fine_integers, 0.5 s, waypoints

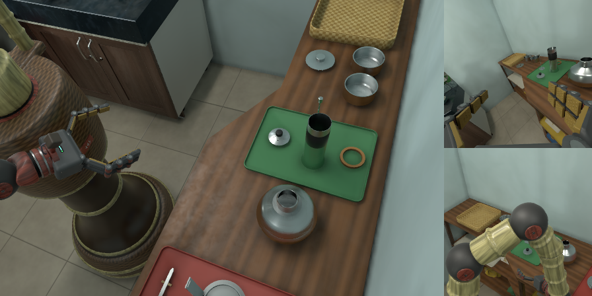R 430 -33 283, 49 80 -34, 75 -59 -31, 132. Base. Camera 883 -392 930, -27 47 -84, 94 31 -13
43038,-3327,28350,-19845,-7116,-11598,13194,0,0,0

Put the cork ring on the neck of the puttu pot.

43124,-3385,28333,-19838,-7133,-11611,13199,8306,2468,-2
